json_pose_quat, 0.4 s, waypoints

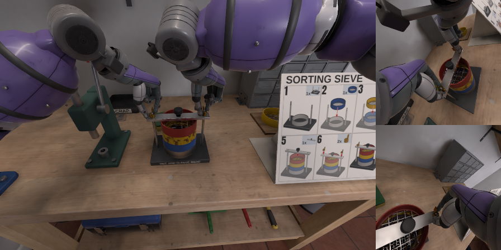R 548 -78 165, 0 0 -100, 68 -73 0, 7, tips 15 31 124, 15 63 125, 6 43 74, -10 40 66. L 548 75 165, 0 0 -100, -75 66 0, 8, tips 15 -30 125, 15 -63 126, 6 -43 75, -10 -40 66. Base. Head -4 38. Camera 190 -6 386, 79 -6 -61, -7 -100 0
{"right": {"position": [0.548, -0.078, 0.165], "rotation": [0.001, 0.931, 0.366, 0.001], "gripper": 0.007, "thumb": [0.015, 0.031, 0.124], "index": [0.015, 0.063, 0.125], "middle": [0.006, 0.043, 0.074], "ring": [-0.010, 0.040, 0.066]}, "left": {"position": [0.548, 0.075, 0.165], "rotation": [0.002, 0.414, -0.910, -0.001], "gripper": 0.008, "thumb": [0.015, -0.030, 0.125], "index": [0.015, -0.063, 0.126], "middle": [0.006, -0.043, 0.075], "ring": [-0.010, -0.040, 0.066]}, "base": [0.000, 0.000, 0.000], "head": [-0.070, 0.655]}

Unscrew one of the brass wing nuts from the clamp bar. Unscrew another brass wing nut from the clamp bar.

{"right": {"position": [0.547, -0.081, 0.165], "rotation": [0.001, 0.836, 0.548, 0.000]}, "left": {"position": [0.548, 0.074, 0.165], "rotation": [0.003, 0.418, -0.909, -0.001], "gripper": 0.007, "index": [0.016, -0.063, 0.125], "ring": [-0.011, -0.040, 0.066]}}
